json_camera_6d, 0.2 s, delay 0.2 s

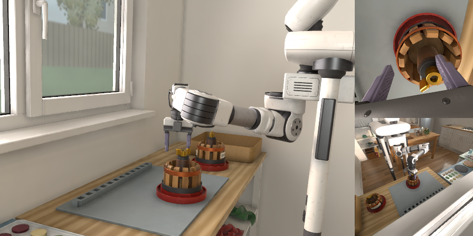R 0 122 1348, -6 99 14, 99 8 -13, 71. Base. Camera 494, 5 -99 -14
{"arm": {"position": [0.000, 0.122, 1.348], "rotation": [0.142, -0.131, 0.981, 0.988, 0.077, -0.133], "gripper": 0.071}, "base": [0.000, 0.000, 0.000]}

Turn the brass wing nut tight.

{"arm": {"position": [-0.013, 0.130, 1.290], "rotation": [0.004, -0.144, 0.990, 0.998, 0.058, 0.004], "gripper": 0.072}, "base": [0.000, 0.000, 0.000]}
